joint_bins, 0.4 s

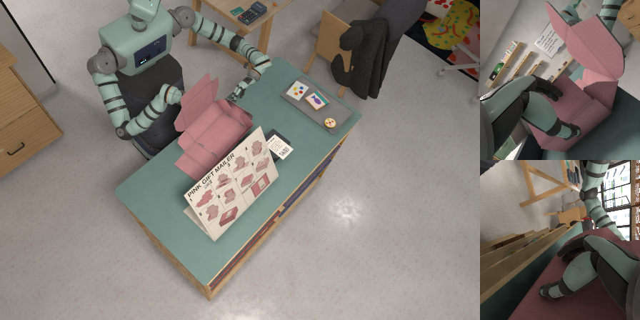R joints 59 29 -26 120 97 -104 -8, 473 -7 903, 44 12 -89, -25 97 0, 59, tips 13 4 105, 18 75 105, 3 75 105. L joints 53 48 -11 88 135 -89 -27, 568 167 925, 8 -50 -86, -12 85 -50, 59, tips 13 -3 105, 18 -74 105, 3 -75 106. Torso joints 152. Base. Camera 1256 -579 2239, -30 35 -89, 70 72 5

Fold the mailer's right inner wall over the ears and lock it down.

128 128 128 128 128 128 128 186 128 128 128 128 128 128 128 128 128 131 115 122 128 114 139 127 188 128 128 128 128 127 128 128 128 128 128 128 128 128
